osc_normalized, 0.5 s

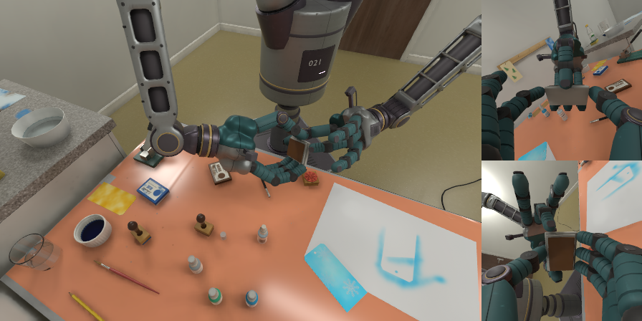R 573 -321 196, 17 93 -33, 47 -37 -80, 61, tips 0 -47 232, 37 43 235, 0 42 234, -37 42 234. L 574 -286 211, 9 -99 5, -82 -10 -56, 95, tips 0 74 232, 37 -125 232, 0 -50 235, -37 -125 232. Camera 937 -599 685, -60 19 -77, 33 94 -2

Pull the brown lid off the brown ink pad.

[0.000, 0.000, 0.000, 0.000, 0.000, 0.000, 0.54, 0.000, 0.000, 0.000, 0.000, 0.000, 0.000, 0.000, 0.000, 0.000, 0.000, 0.000, 0.000, 0.000, 0.000, 0.000, 0.000, 0.000, 0.000, -0.36, 0.000, 0.087, 0.000, 0.000, -0.185, -0.111, 0.000, -0.165, 0.000, 0.000, -0.210, -0.126]
